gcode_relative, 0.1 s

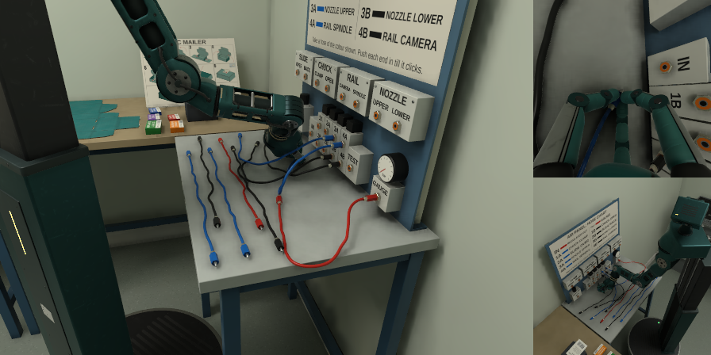R 506 -213 21, 77 -1 -64, 31 -87 38, 6, tips 0 -14 151, 6 3 149, -12 7 151. Base. Camera -360 -697 444, 73 50 -46, 57 -82 2

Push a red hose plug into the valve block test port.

G91 G1 X5.2 Y9.6 Z8.4 A0.1 B-0.2 C2.1 S0.0
M100 (thumb) 0.0 0.9 0.3
